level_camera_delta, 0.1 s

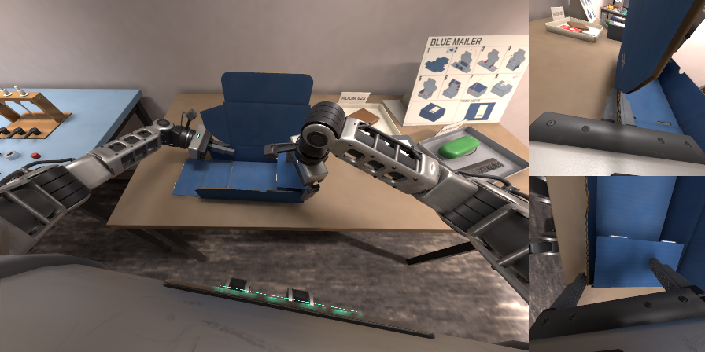R 91 403 280, -4 99 17, -28 -17 94, 110. L -110 430 406, 94 32 -7, -7 -1 -100, 3. Base. Head 9 55. Camera 1286, 0 82 58, 100 0 0

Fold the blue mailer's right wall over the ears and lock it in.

R508504479496482499500 L500499501501500501497 B500500500 E500500
